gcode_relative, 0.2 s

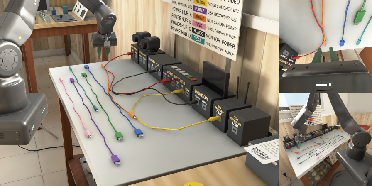R 352 483 71, -15 43 -89, -95 -32 0, 27. Camera 549 -1052 534, -1 92 -40, 100 1 0

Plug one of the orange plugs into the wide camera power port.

G91 G1 X-1.0 Y1.1 Z-2.4
